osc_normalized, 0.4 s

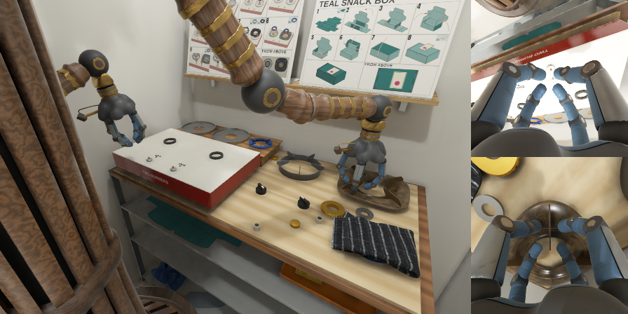R 411 -828 861, 0 0 -100, 89 -46 0, 47, tips 0 -34 179, 34 0 179, 0 33 178, -34 0 179. L 395 18 1002, 14 -15 -98, 6 99 -15, 26, tips 0 24 176, 22 0 175, 0 -22 175, -22 0 175. Base. Camera -374 -473 1362, 88 11 -47, 12 -99 -1

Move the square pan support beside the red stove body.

[0.001, 0.003, -0.025, 0.000, 0.000, 0.000, 0.51, 0.000, 0.000, 0.000, 0.000, 0.000, 0.000, 0.000, 0.000, 0.000, 0.000, 0.000, 0.000, 0.000, 0.000, 0.000, 0.000, 0.000, 0.000, 0.59, 0.000, 0.002, 0.000, -0.003, 0.000, -0.003, 0.000, 0.003, -0.003, -0.002, 0.000, -0.003, 0.000, 0.000, 0.000]
